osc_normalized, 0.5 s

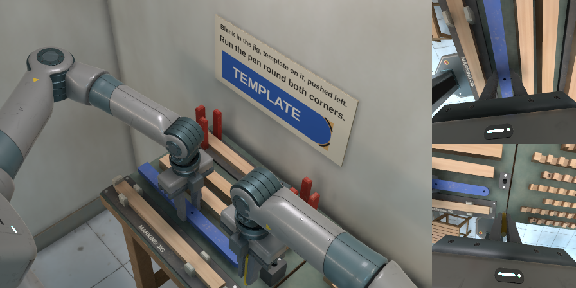R 480 -59 936, -2 1 -100, -1 -100 -1, 12. L 536 205 837, 1 0 -100, 100 -1 1, 33. Base. Camera 86 -416 1861, 46 52 -72, 75 -66 -1

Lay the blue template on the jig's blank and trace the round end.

[0.000, 0.000, 0.000, 0.000, 0.000, 0.000, 1.00, -0.426, -0.022, 0.131, 0.000, 0.000, 0.000, 1.00, 0.000, 0.000, 0.000]
